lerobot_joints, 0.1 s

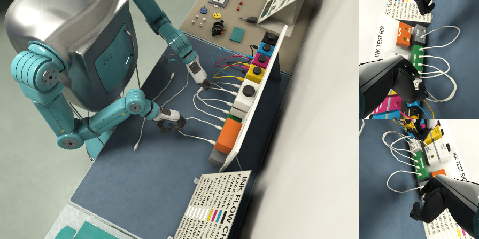R joints 8 13 -36 127 -9 -78 -2, 413 -94 99, 32 -23 -92, 81 58 13, 11, tips 17 29 107, 17 66 108, 6 43 74. L joints 16 21 -33 129 0 -86 -6, 435 158 123, 30 36 -88, -80 60 -3, 11, tips 18 -29 107, 18 -65 108, 6 -44 74. Torso joints 391. Base. Camera 566 -490 1088, -14 41 -90, 90 43 6
{"right_j1.pos": 8.2, "right_j2.pos": 12.9, "right_j3.pos": -36.0, "right_j4.pos": 127.0, "right_j5.pos": -8.7, "right_j6.pos": -78.4, "right_j7.pos": -1.9, "right_grip.pos": 11, "right_thumb_x.pos": 17.3, "right_thumb_y.pos": 28.7, "right_thumb_z.pos": 106.7, "right_index_x.pos": 17.4, "right_index_y.pos": 65.6, "right_index_z.pos": 107.7, "right_middle_x.pos": 6.0, "right_middle_y.pos": 43.3, "right_middle_z.pos": 73.9, "left_j1.pos": 15.7, "left_j2.pos": 21.2, "left_j3.pos": -33.1, "left_j4.pos": 128.8, "left_j5.pos": -0.4, "left_j6.pos": -86.3, "left_j7.pos": -5.9, "left_grip.pos": 11, "left_thumb_x.pos": 17.7, "left_thumb_y.pos": -28.7, "left_thumb_z.pos": 106.6, "left_index_x.pos": 17.5, "left_index_y.pos": -65.2, "left_index_z.pos": 107.9, "left_middle_x.pos": 6.2, "left_middle_y.pos": -43.7, "left_middle_z.pos": 74.0, "t1.pos": 391.4, "forward.pos": 0.0, "left.pos": 0.0, "turn_left.pos": 0.0}

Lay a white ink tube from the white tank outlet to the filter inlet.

{"right_j1.pos": 9.3, "right_j2.pos": 10.4, "right_j3.pos": -40.9, "right_j4.pos": 126.4, "right_j5.pos": -17.2, "right_j6.pos": -85.9, "right_j7.pos": 6.2, "right_grip.pos": 12, "right_thumb_x.pos": 17.5, "right_thumb_y.pos": 27.9, "right_thumb_z.pos": 107.0, "right_index_x.pos": 17.6, "right_index_y.pos": 65.6, "right_index_z.pos": 108.2, "right_middle_x.pos": 5.7, "right_middle_y.pos": 43.6, "right_middle_z.pos": 74.4, "left_j1.pos": 10.2, "left_j2.pos": 23.0, "left_j3.pos": -29.4, "left_j4.pos": 132.1, "left_j5.pos": -4.8, "left_j6.pos": -88.3, "left_j7.pos": -0.3, "left_grip.pos": 11, "left_thumb_x.pos": 17.6, "left_thumb_y.pos": -28.7, "left_thumb_z.pos": 106.6, "left_index_x.pos": 17.5, "left_index_y.pos": -65.4, "left_index_z.pos": 107.3, "left_middle_x.pos": 6.6, "left_middle_y.pos": -43.5, "left_middle_z.pos": 74.0, "t1.pos": 392.2, "forward.pos": -0.1, "left.pos": 0.0, "turn_left.pos": 0.0}
